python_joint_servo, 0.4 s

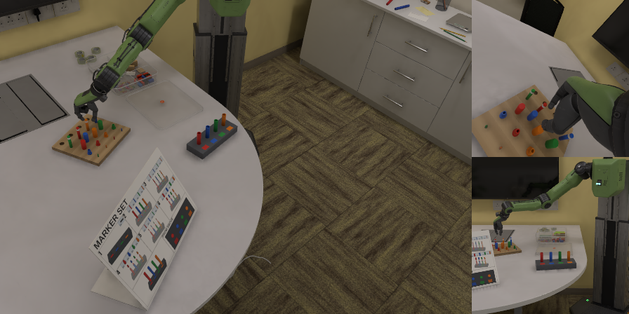R joints 27 42 57 -86 82, 464 -619 133, 0 1 -100, -21 -98 -1, 15, tips 15 26 124, 15 68 125, 6 44 74, -10 40 66. Torso joints 764. Base. Camera 1829 -356 1247, -69 18 -70, 18 98 8
arm.servo_j([0.476, 0.728, 1.000, -1.501, 1.423])
arm.gripper.move(0.015)
arm.move_thumb(0.015, 0.026, 0.124)
arm.move_index(0.015, 0.068, 0.125)
arm.move_middle(0.006, 0.044, 0.074)
arm.move_ring(-0.010, 0.040, 0.066)
torso.move(0.764)
base.move(0.000, 0.000, 0.000)

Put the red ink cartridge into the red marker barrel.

arm.servo_j([0.553, 0.759, 0.721, -1.244, 1.325])
arm.gripper.move(0.014)
arm.move_index(0.015, 0.067, 0.125)
